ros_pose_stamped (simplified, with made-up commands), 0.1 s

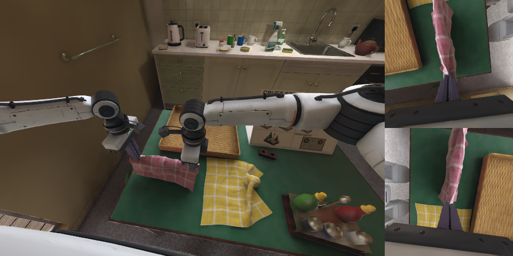R 390 51 134, 1 1 -100, 100 -1 1, 2. L 396 286 132, 1 -1 -100, -100 2 -1, 2. Base. Head 9 46. Camera 149 13 594, 69 11 -72, 16 -99 0
right_pose: {position: {x: 0.3902, y: 0.0506, z: 0.1336}, orientation: {x: -0.712, y: -0.702, z: -0.005, w: 0.001}}
right_gripper: {position: 0.0020}
left_pose: {position: {x: 0.3960, y: 0.2863, z: 0.1323}, orientation: {x: -0.699, y: 0.715, z: -0.004, w: 0.000}}
left_gripper: {position: 0.0022}
base: {forward: 0.0000, left: 0.0000, turn_left: 0.000}
head: {pan: 0.161, tilt: 0.798}

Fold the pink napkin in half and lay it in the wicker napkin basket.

right_pose: {position: {x: 0.4188, y: 0.0356, z: 0.1659}, orientation: {x: -0.712, y: -0.702, z: -0.010, w: -0.008}}
right_gripper: {position: 0.0006}
left_pose: {position: {x: 0.4236, y: 0.2707, z: 0.1648}, orientation: {x: -0.702, y: 0.712, z: -0.007, w: 0.006}}
left_gripper: {position: 0.0043}
base: {forward: -0.0001, left: 0.0000, turn_left: 0.000}
head: {pan: 0.162, tilt: 0.798}
